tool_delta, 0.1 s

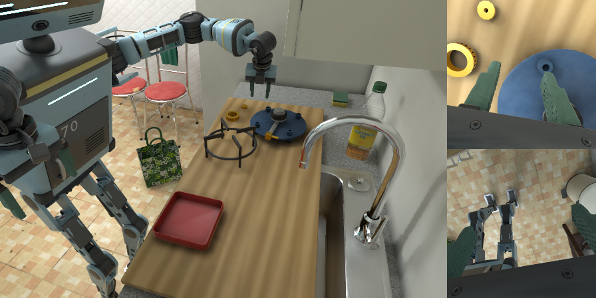R -353 404 395, 0 100 0, -41 0 -91, 110. L 133 533 1032, 2 98 18, 98 2 -21, 48. Base. Camera 669, -1 62 79, 100 2 0

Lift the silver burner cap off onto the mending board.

R500500500 L466543481500487499500
